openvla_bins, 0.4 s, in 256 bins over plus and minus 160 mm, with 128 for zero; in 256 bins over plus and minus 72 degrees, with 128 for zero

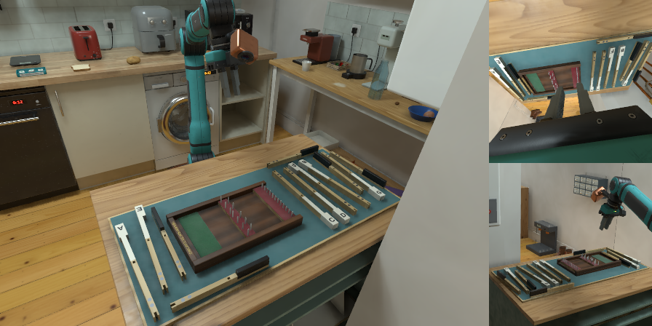R -37 -211 897, 17 94 30, 80 -31 52, 24. Camera 1520, 4 -83 -55

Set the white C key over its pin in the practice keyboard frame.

152 157 135 125 131 127 56
